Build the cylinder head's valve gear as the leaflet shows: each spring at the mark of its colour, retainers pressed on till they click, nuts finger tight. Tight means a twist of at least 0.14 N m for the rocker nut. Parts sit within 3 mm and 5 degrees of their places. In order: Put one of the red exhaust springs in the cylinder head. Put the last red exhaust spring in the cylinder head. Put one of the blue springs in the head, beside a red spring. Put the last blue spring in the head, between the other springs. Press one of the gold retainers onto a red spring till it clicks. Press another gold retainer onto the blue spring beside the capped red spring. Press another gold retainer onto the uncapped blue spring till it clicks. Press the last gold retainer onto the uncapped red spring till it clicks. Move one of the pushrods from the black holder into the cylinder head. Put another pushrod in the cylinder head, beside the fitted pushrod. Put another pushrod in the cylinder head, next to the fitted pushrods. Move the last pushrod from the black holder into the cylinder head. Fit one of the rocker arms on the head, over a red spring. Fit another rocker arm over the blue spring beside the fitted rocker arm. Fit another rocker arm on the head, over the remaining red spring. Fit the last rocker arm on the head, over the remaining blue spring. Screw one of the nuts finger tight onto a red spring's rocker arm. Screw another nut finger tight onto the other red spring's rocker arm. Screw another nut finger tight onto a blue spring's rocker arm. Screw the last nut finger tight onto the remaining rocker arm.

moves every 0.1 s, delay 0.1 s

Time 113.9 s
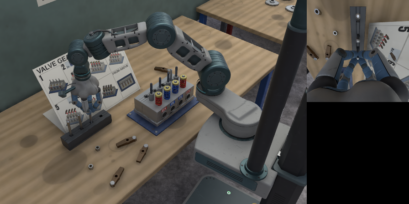C541 R438716485500600500497500600006t500487657i513500657m500512658r488500658e507634491

R500499500
R500492500
R500484500
R500479500
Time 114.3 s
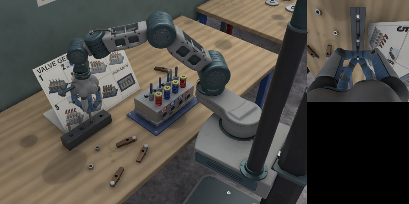C541 R438713485500600500497500600006t500487657i513500657m500512658r488500658e508633491

R500476500
R501474501
R503474502
R512472508e513492506
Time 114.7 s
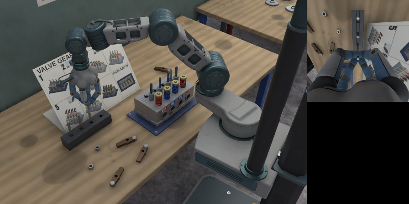C541 R438704485500600500497500600006t500487657i513500657m500512658r488500658e509631491

R523471516
R535474523
R541480526
R543484527
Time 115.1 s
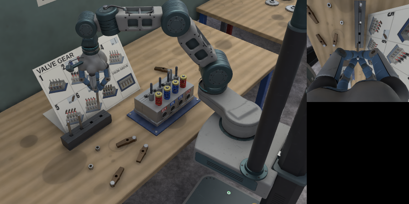C541 R449692492499600500497500600006t500487657i513500657m500512658r488500658e519625495

R544487529
R545489529
R545491529
R545492529
